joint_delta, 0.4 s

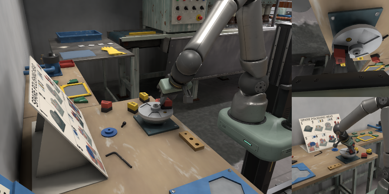R joints 17 13 31 121 -45 66 129, 435 -50 92, 0 -57 -82, 100 0 0, 25. Torso joints 432. Base. Camera 842 655 471, -38 -83 -41, -91 41 1

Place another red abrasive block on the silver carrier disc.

R501496500499503502495517 B500500500
